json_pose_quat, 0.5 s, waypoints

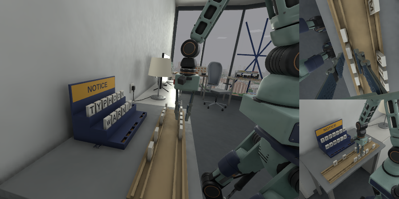R 351 -35 86, -1 0 -100, 100 -2 -1, 30. Base. Camera 392 544 312, 18 -94 -28, -98 -21 6
{"arm": {"position": [0.351, -0.035, 0.086], "rotation": [0.005, -0.714, -0.700, 0.001], "gripper": 0.030}, "base": [0.000, 0.000, 0.000]}

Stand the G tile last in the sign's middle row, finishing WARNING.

{"arm": {"position": [0.351, -0.035, 0.050], "rotation": [0.006, -0.714, -0.700, 0.002]}}
